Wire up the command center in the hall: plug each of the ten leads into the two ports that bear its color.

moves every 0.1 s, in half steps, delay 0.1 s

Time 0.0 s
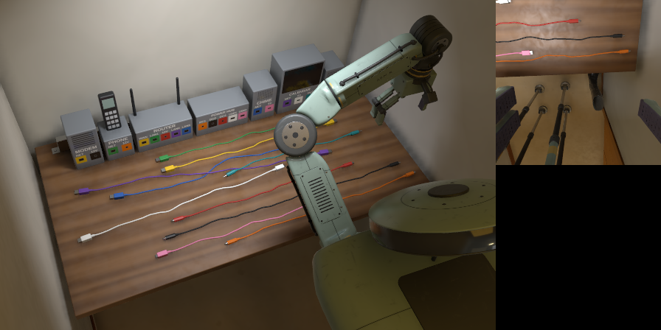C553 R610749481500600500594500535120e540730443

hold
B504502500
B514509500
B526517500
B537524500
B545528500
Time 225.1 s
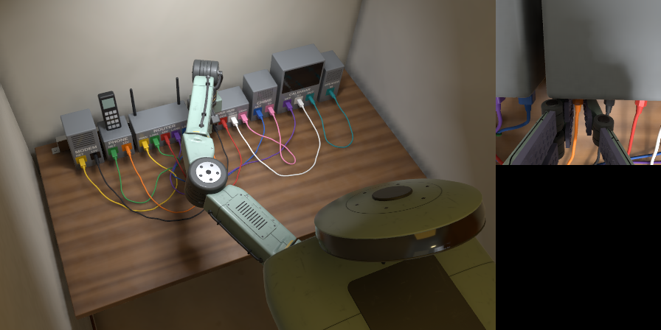C553 R485821524499600503591500541014e491763433

hold
hold
R499492498
R502482495
R507466485
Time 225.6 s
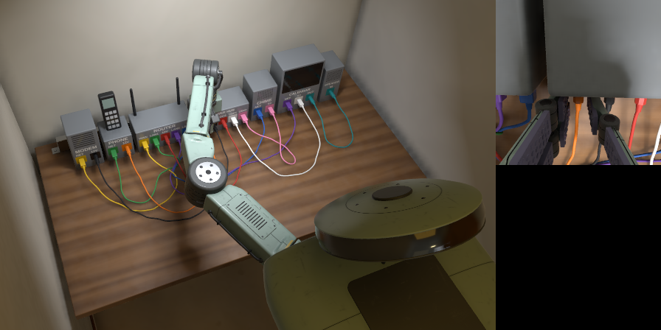C553 R486819524499600503591500541019e490762432

R511452472
R517440455e478456455
R521434438503500501540
R523436421505502502540
R523444408510502503540
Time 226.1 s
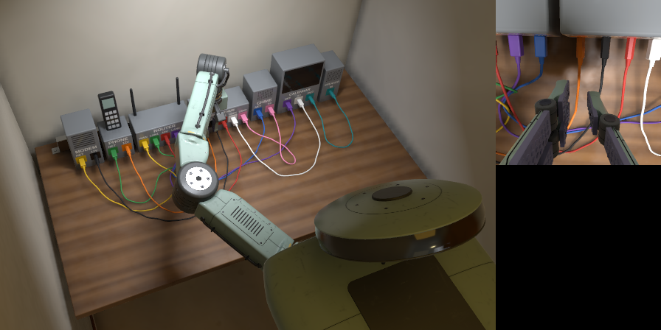C553 R491803510497600506591500541024e483752417

R522452400512502504540e461464386
R522458400513502506540e470468387
R518464412510502505540e479476401
R515472426508500503540e488484419
R510482449504500500540e494490445
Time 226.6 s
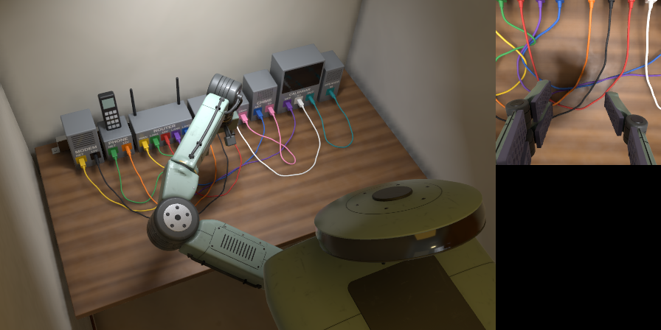C553 R496792485492598517592501540067e475744388

R506490470504500499533
R502496489
R501500497
hold
hold
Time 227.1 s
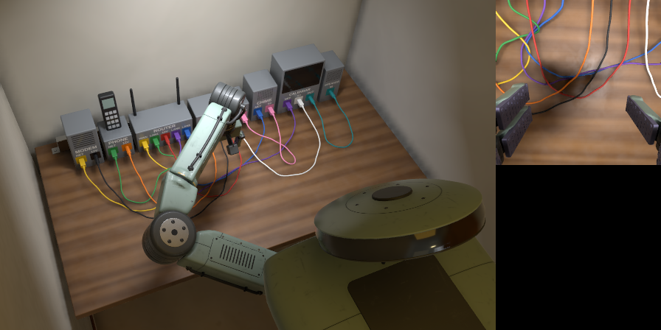C553 R497791481492598519592499540100e475744384

hold
hold
hold
hold
hold
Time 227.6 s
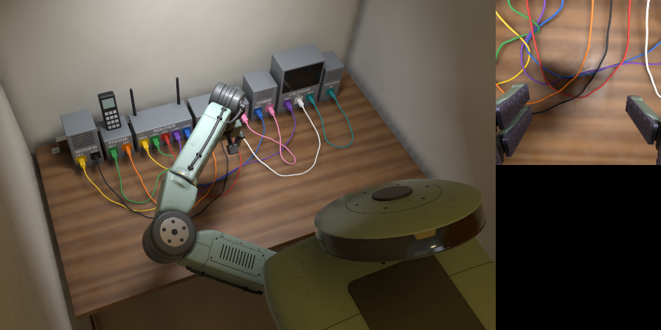C553 R497791481492598519592500540100e475744384

hold
hold
hold
hold
hold
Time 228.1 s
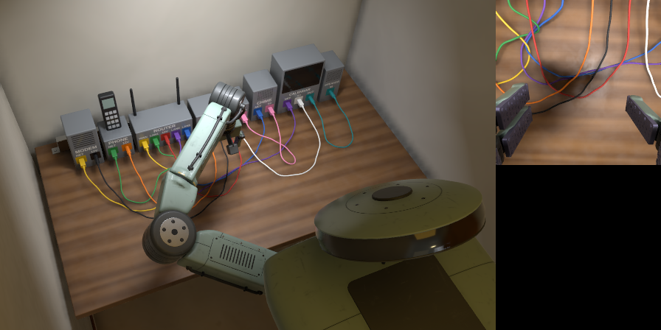C553 R497791481492598519592500540100e475744384

done
